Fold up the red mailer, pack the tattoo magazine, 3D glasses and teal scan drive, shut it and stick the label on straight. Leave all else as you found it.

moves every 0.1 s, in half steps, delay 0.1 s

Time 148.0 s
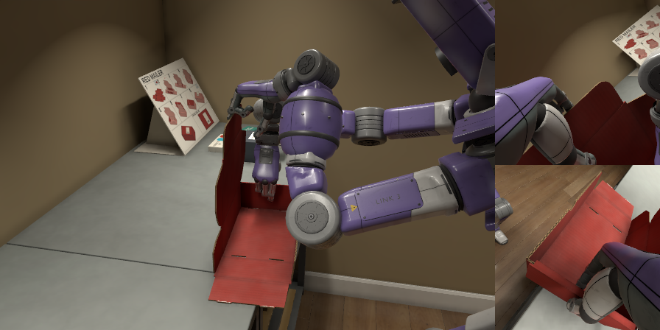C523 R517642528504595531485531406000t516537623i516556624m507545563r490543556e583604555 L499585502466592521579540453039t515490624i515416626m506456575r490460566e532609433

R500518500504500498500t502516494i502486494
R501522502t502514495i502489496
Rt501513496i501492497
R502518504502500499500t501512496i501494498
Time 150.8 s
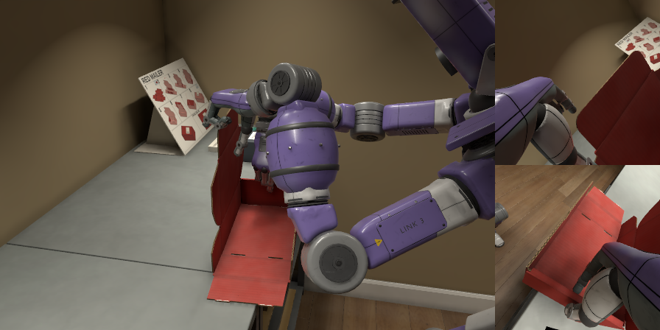C523 R516632526505596528477528407010t515528624i515563624m507543566r490542559e583600556 L488584468467589530567545441055t515501624i515405626m506456575r490460566e539615401

R491480476479528507500t500493501i500509501m500501504r500499505 L480536408501516502500t500507500i500494499
R491480476480528509500t500498500i500504500m499501503r500499504 L481544410501518502500t500504500i500497499e543528450
R490482474480528509500t500493500i500507500 L481560421500522500500t500506498i500494498e540532466
R491486471479528507500t500499500i500501500m500500502r500500502 L481576434497526499500t500504499e536530477
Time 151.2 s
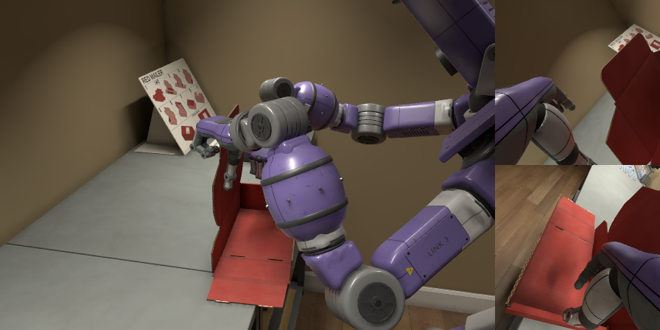C523 R514627520503599513457513411021t515522624i515571625m506544571r490540565e585604558 L484593448470589535558546433067t515509624i515399625m506456575r490460566e549622390

R492492468481526506500t500495500i500506500 L483586448497528497500e531524486
R491502467485520507500t500498500i500502500 L486590454497528497500e524520491
R492528464491512504500t500493500i500507500m500499502 L486592456495528498500e517514494
R494556463496506502500t500489500i500511500 L486586460495526498500
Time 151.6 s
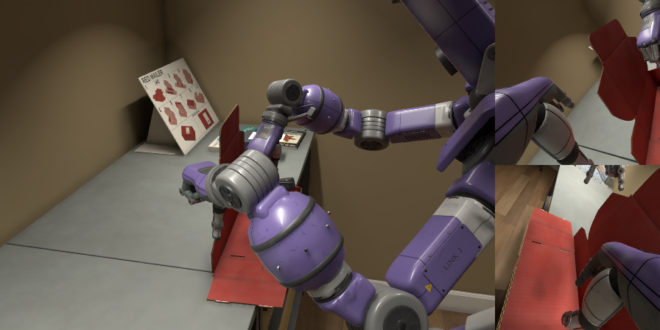C523 R512626512499600500442500419028t515518625i515577625m506544573r490540566e587609557 L481611437479590539543545422072t515512623i515395624m506456575r490460566e554626388

R495576476t500484500i500515500 L491554476497516497500
R498582492t500483500i500517500
R500574500t500483499i500515499
R499558503t500486498i500512498
